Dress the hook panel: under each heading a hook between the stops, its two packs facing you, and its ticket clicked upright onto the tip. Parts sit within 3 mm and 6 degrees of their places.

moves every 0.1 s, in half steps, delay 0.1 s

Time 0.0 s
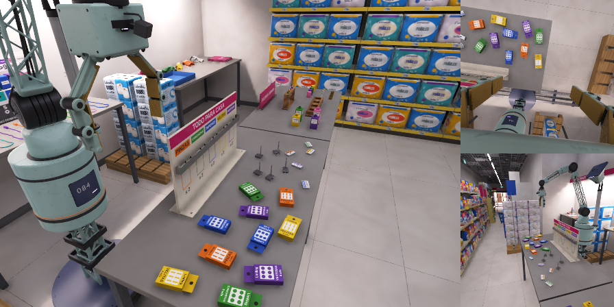C530 R445560377500600500459500409176e362429447

hold
R500496500
R500484500e500484500
R500470500e500468500
R500456500e500456500
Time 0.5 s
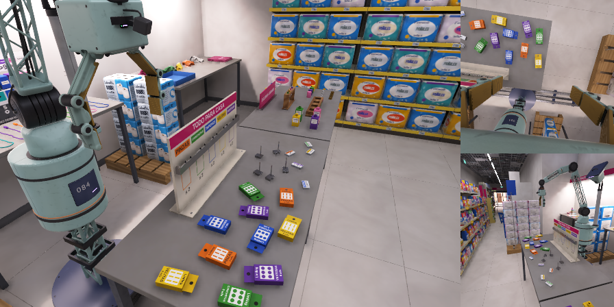C530 R445557377500600500459500409176e362428447

R500448500e499454502
R500448500e499454502
R500452500e499456502
R500458500e500458500
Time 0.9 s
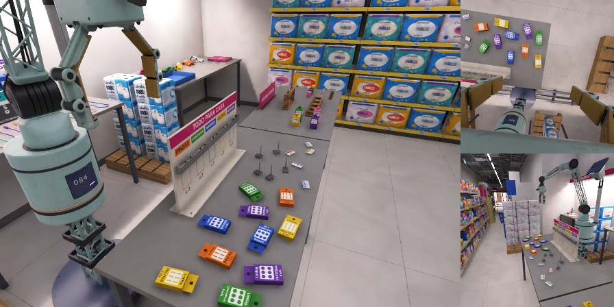C530 R445547377500600500459500409176e361418448

R500460500e501458498
R500458500e501458498
R500458500e500458500
R500458500e500458500
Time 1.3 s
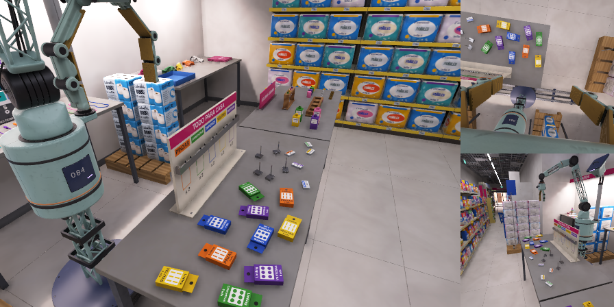C530 R445538377500600500459500409176e361409448

R500460500e501458498
R502468501e504458498
R500482500e505472496
hold
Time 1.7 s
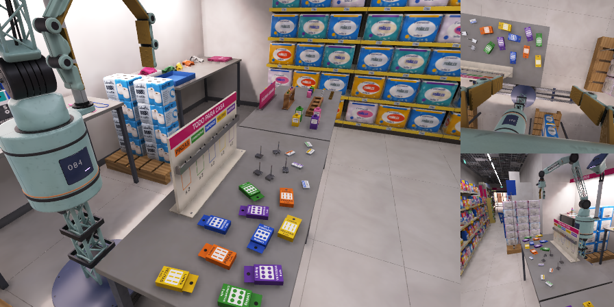C530 R445530377500600500459500409176e362399447

hold
hold
hold
R502500501500500500460
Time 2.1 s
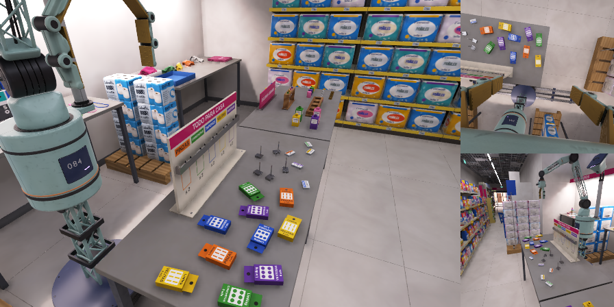C530 R445530377500600500459500409176e362399447

R507502507500498500460
R514504518500496500460
R533520539502492504460
R553540560503488507460
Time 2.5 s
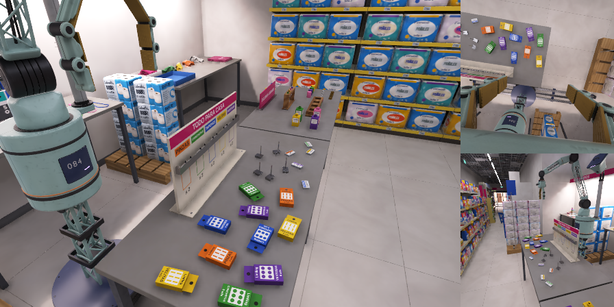C530 R447531380500600500461500408152e363399448

R570558578503494510460
R573564587501502513460
R573564587498508513460
R575568587497510515460
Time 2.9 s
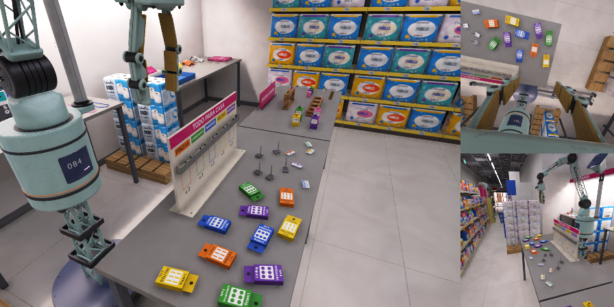C530 R461543396491600500464497407094e376403449

R574568586495512514460
R574570586493512510460
R572570584490514507500
R572570584488514506500
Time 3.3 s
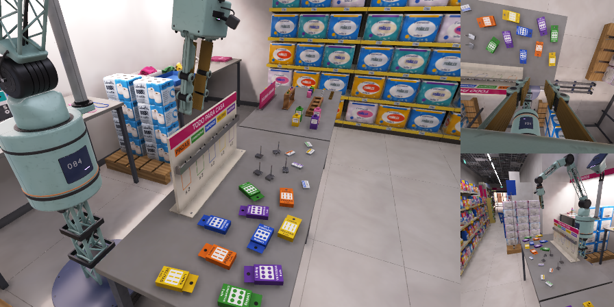C530 R476557415480598496457487411036e396412453

R574570586486514505500
R574570586485514504500
R574570586483516503500
R575572584483516500500
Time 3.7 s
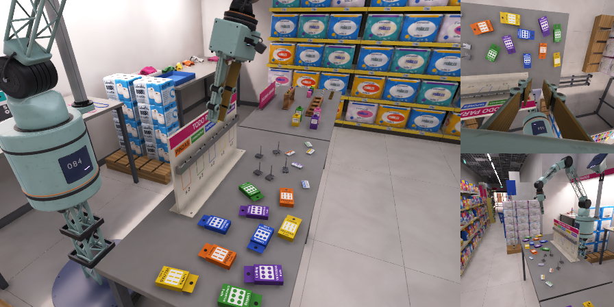C530 R492572433473595487448474418032e416423461

R575574584482516497500
R574572586482516494500
R574572586479518492500
R573572583478518489500
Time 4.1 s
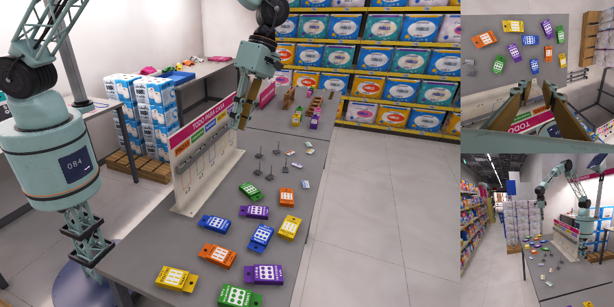C530 R507587451470593477439463430032e435438474

R574574586479518488500
R575574584479518485500
R575574584480518480500
R573572583481518479500
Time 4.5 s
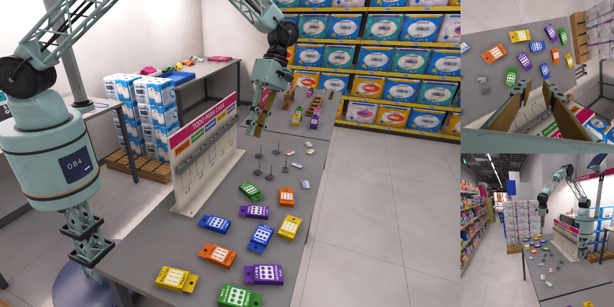C530 R523603469472590466427457446032e450455490

R575572581480520476500
R575576581480520476500
R573576583481520472500
R575574581482520470500
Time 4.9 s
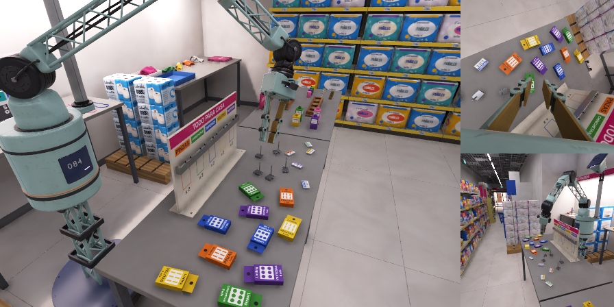C530 R538618486478587456415461465032e460473505

R575574581485522467500
R573576580484522464500
R571576576485522462500
R569574575487522461500
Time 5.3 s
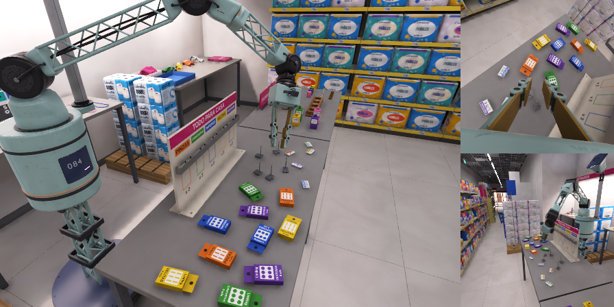C530 R553634504488584448404477485032e467495521

R562568565490520463500
R548558550492516470500
R532538528497506480500
R519524511500500490500
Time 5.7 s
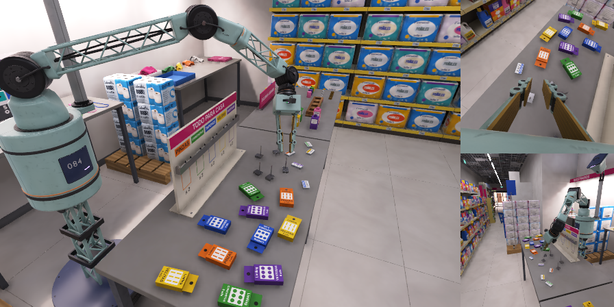C530 R564648517497582442400497501032e470516533

hold
R503502500
hold
hold
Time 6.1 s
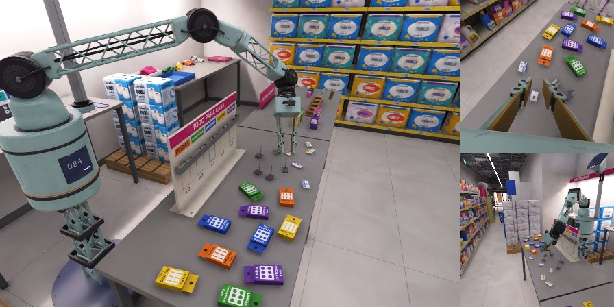C530 R565650517500582442400500500032e471519534

hold
hold
R500494500503496502500
R500488500506488509500
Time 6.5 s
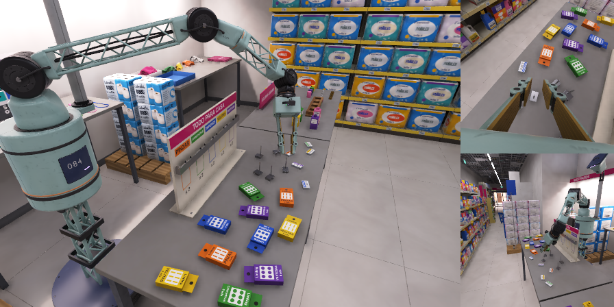C530 R565650517500582443400500500032e470518534

R500486500512472521500
R502490501518458530500
R500492500521450535500
R502490501524446535500
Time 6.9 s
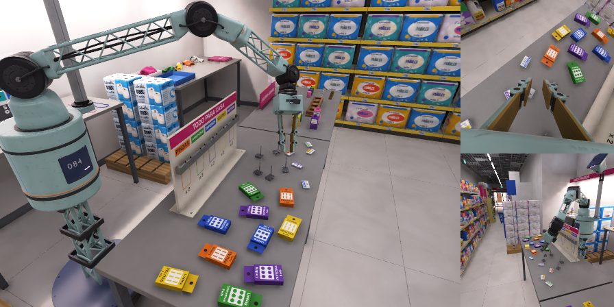C530 R565647518499586450404484476032e470513531

R500492503527444534500
R500496500527444532500
R502498501526442529500
R500496503527442527500
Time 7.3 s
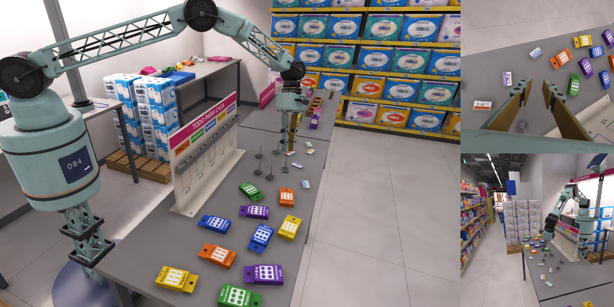C530 R565646518495593464428471436032e471508524

R500496503527440524500
R502498501529440521500
R500500503529440518500
R502498501530440517500
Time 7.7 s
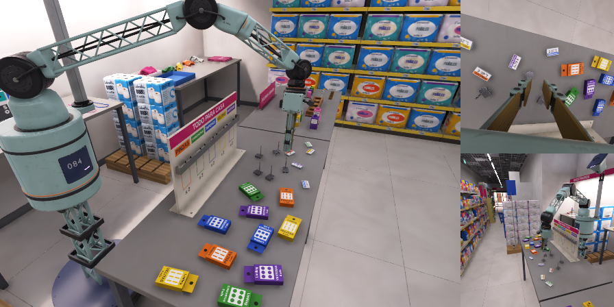C530 R566645519491597479468477408032e472505516

R502500501529440514500
R502500501531440512500
R500500500531438508500
R499500502533438506500
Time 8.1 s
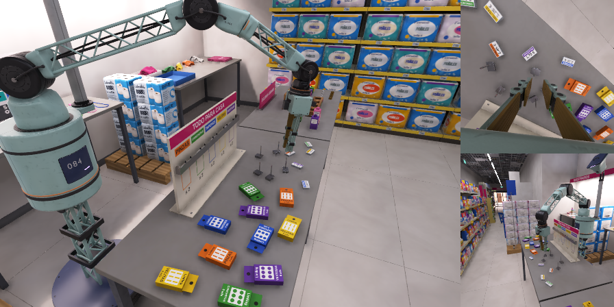C530 R566645519488599494514496401032e473505509

R499500502532438503500
R502502501532438501500
R500504500533440499500
R499502502535440496500
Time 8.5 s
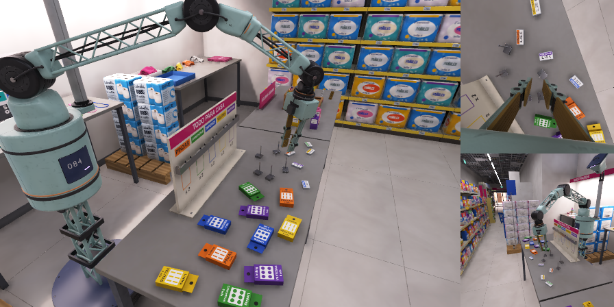C530 R566645520485598510556517419032e475506501

R502504501535440493500
R502502501534440490500
R500504503535440489500
R500506503536440484500
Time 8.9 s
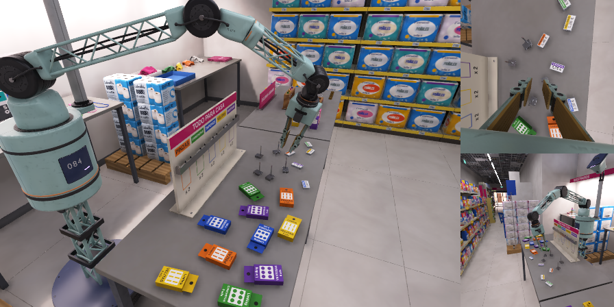C530 R566645520482595525586528457032e476510493

R502506501537440483500
R502506501538440478500
R500510500539442477500
R499512502538446475500
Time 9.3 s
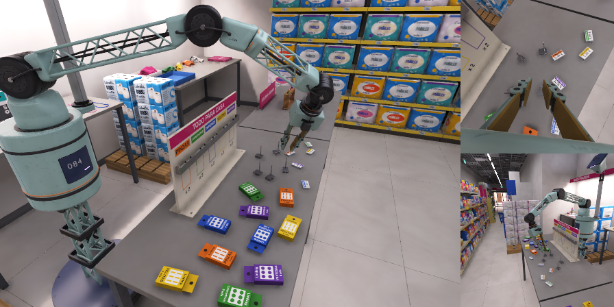C530 R566647521480589541598520505032e478516486

R499514502534454477500
R500514500525468483500
R500512500515482489500
hold
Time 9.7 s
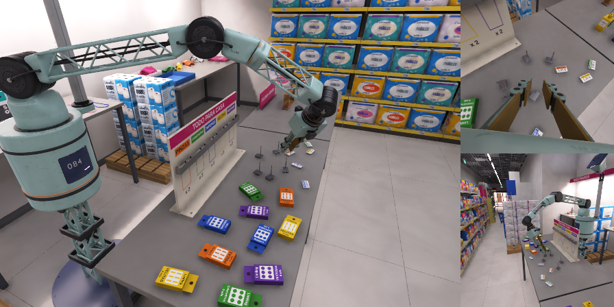C530 R566649521478583552593501537032e480524480

hold
R500500500500500500500
hold
R500504500
R500520497500502500500
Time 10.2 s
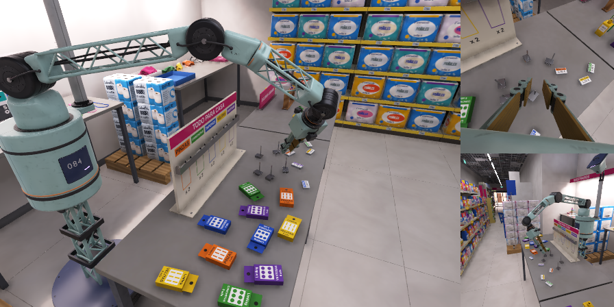C530 R566650521479582553592499538032e480525479

R501542496
R502566494499504502500
R502576497
R501570498
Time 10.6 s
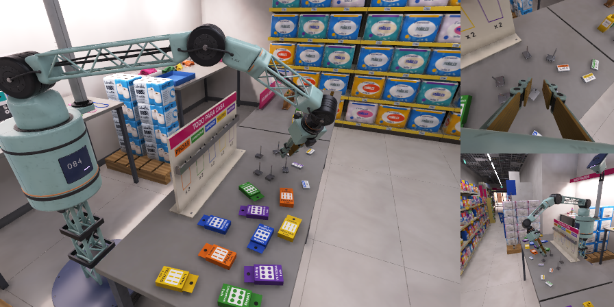C530 R567660520478582553593501537032e482535478

R500554500
R500532500
R500518500
hold
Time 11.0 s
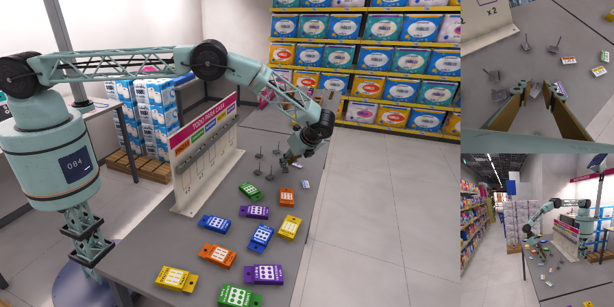C530 R566669520478582553593501537032e482542478

hold
hold
hold
R500500500500500500467
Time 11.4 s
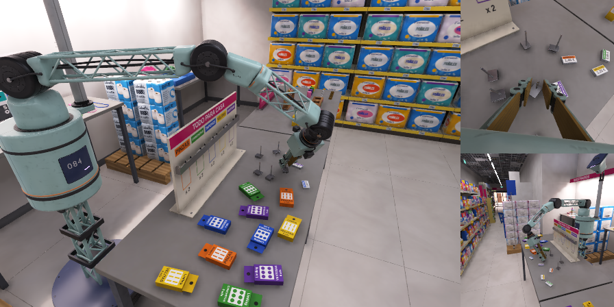C530 R566670520479582553593500536032e482542478

hold
hold
hold
hold
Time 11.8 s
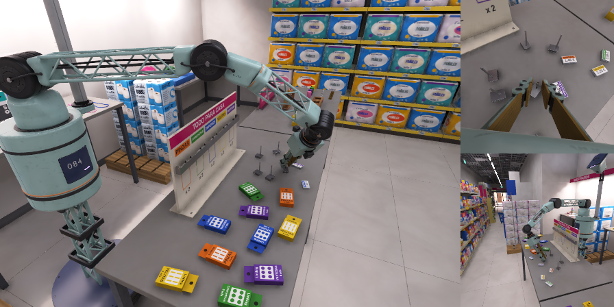C530 R567670520479582553593500536019e482541478

hold
hold
hold
hold
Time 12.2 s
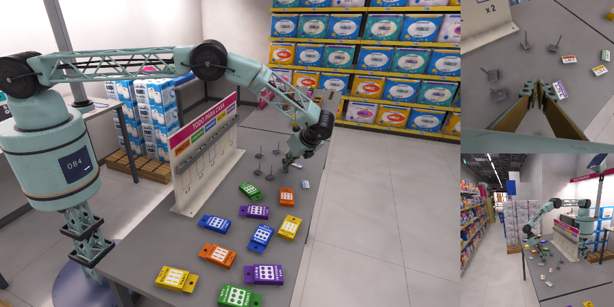C530 R566670520479582553593500536003e482541478

R498492499
R496478499500502503500
R483452500497516515500
R469432502493530530500
R453420503491540540500
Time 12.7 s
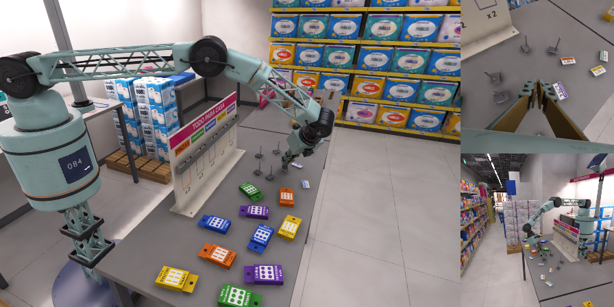C530 R564664520478581554596507528003e481532478

R442424505489544549500
R436430506487546555500
R434434506486544557500
R431440507483544557500
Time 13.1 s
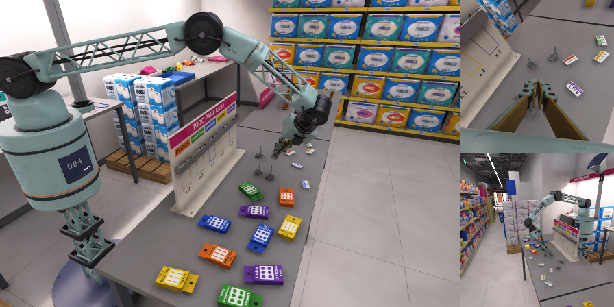C530 R552649521471578556592539493003e478516477

R429442506483544557500
R428446507482542559500
R428448507481540558500
R427450509479538559500
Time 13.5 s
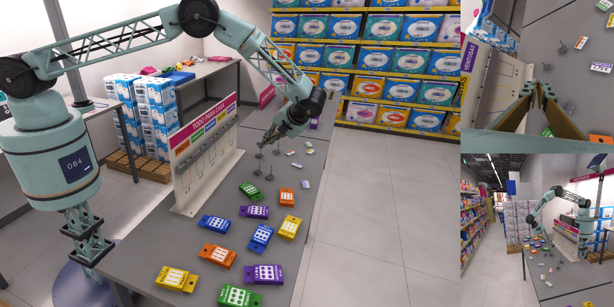C530 R537637522461572558563567460003e475505477

R425450508477538560500
R427454509477538560500
R424456509474536560500
R425460512473534562500
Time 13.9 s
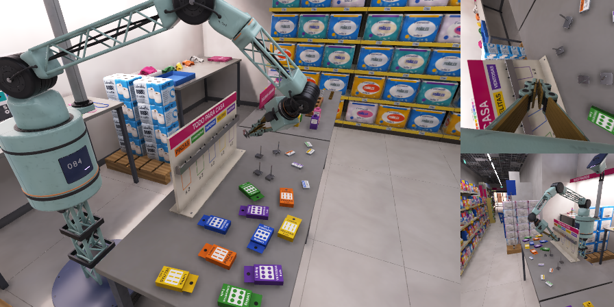C530 R522627524451564560517574435003e472496477

R423464514473530562500
R428474517473526557500
R438482514476520550500
R456492513485512534500
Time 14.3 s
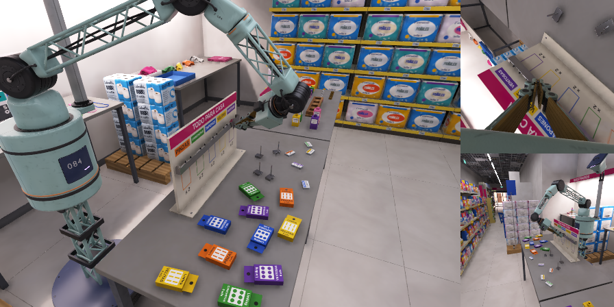C530 R508621526443555560478560423003e471493478

R474498508493504520500
hold
R496500502
hold
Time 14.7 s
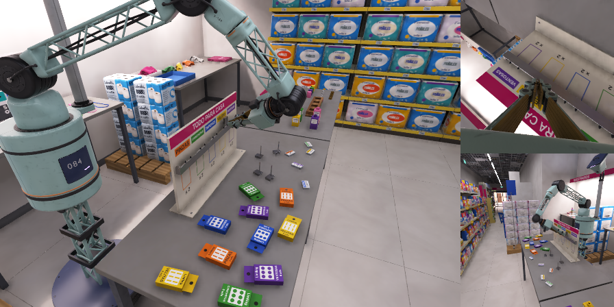C530 R502620528437550559464549421003e472494480

hold
R500508500
R500516500
R499522502500500503500
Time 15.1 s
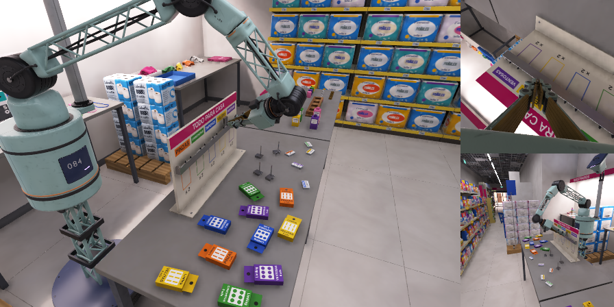C530 R502621528437550559465549421003e472495480

R497522500
R497524500
R496530502
R498532503
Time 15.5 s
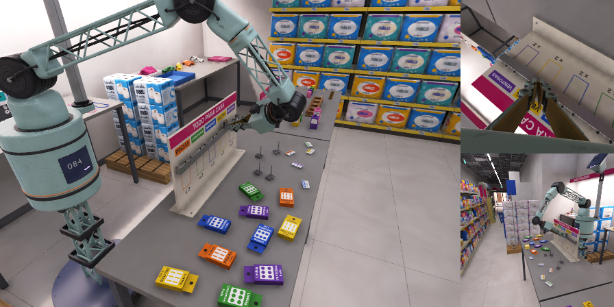C530 R501626528436549560464549421003e474500480

R496536502502500501500
R497528500500500503500
R497516500
R498506503500500500500
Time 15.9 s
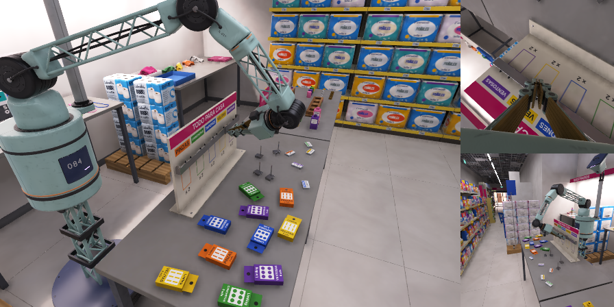C530 R501632528436548560463549421003e475504479

hold
hold
R498504503500500500526
hold
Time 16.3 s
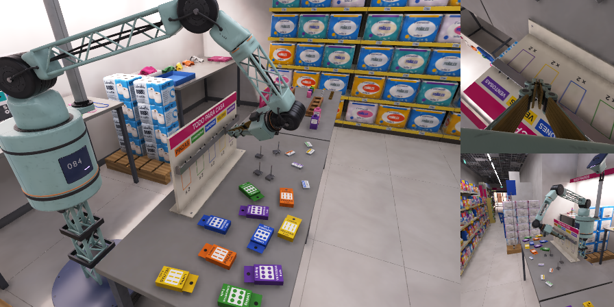C530 R501632528435548560463549421003e475505479

hold
hold
hold
hold
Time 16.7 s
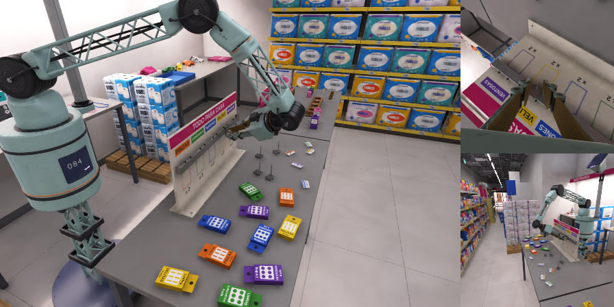C530 R501633528435548560463549421032e476505480

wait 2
R508498496500500497500
R518498496501500491500
R539508504510498475500
R558522519519494457500
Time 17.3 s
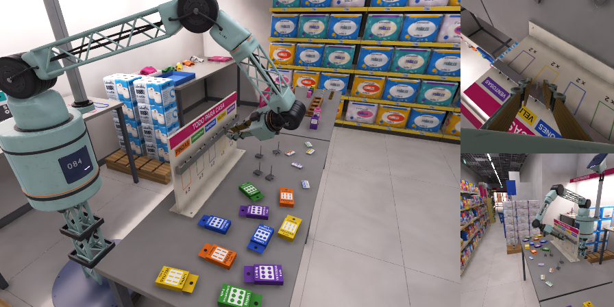C530 R503632528437549560465550421032e475505479

R571534534523490445500
R575538547522488439500
R576540552519486437500
R576538555517484436500
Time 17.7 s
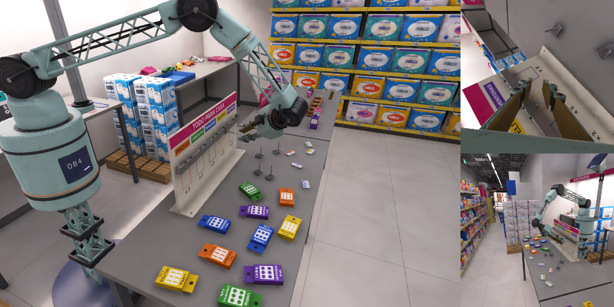C530 R516638534451559564492570429032e475504481

R576534555514482433500
R579530555509480433500
R576522555507478433500
R577518554504478434500
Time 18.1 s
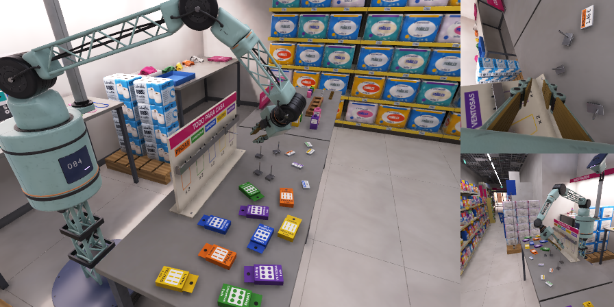C530 R534646547472570565540570441032e475503490

R577512551501476434500
R576506548498476432500
R574502544494474434500
R571498539491474434500
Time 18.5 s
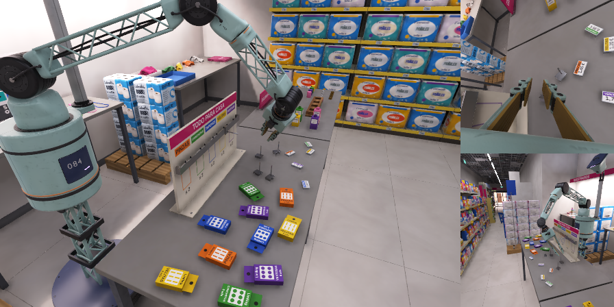C530 R548649556490577563573549452032e473500496

R565498533487474439500
R552498523484478447500
R534502515487484463500
R515506506491492479500
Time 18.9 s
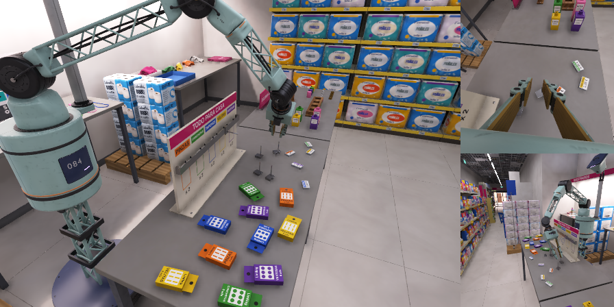C530 R562649563511581558594511468032e471496503

R506506502495498489500
hold
hold
hold
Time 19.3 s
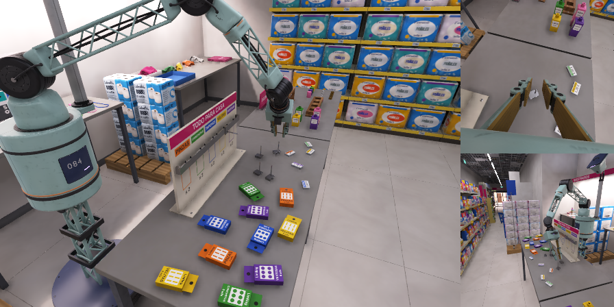C530 R564650564516582555596500471032e470494506

R500520500
R500542500
R501568498
R501576498501500498500
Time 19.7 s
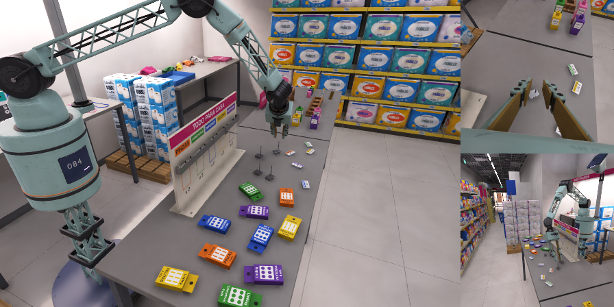C530 R564654564516582555596500471032e471497506

R500568497
R498554499
R500532500
R502516501
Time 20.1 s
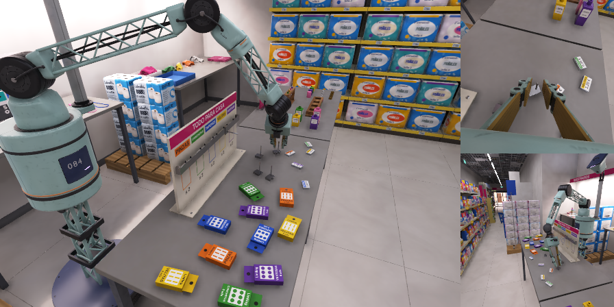C530 R564668564516582555596500472032e475508506

R500506500
hold
hold
hold
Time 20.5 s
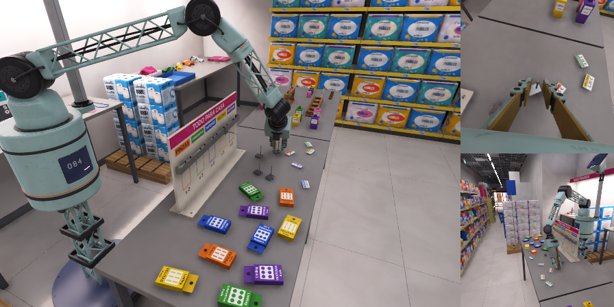C530 R564670564517582555596500471032e475510506

R500500500500500500468
hold
hold
hold
hold
